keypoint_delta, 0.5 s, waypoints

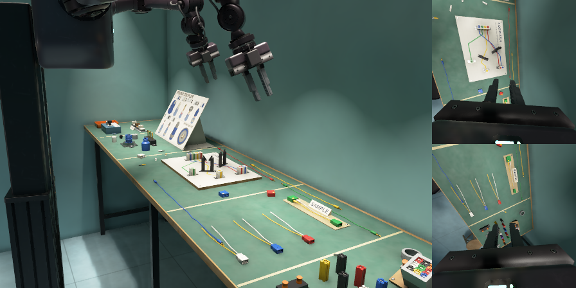R 125 119 983, 41 91 -5, 88 -38 27, 24. L -18 117 1447, 31 91 28, 88 -39 27, 24. Base. Camera 526, 0 25 97, 100 -2 0

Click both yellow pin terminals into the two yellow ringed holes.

R501629500499500500499500500 L500629500 B500500500
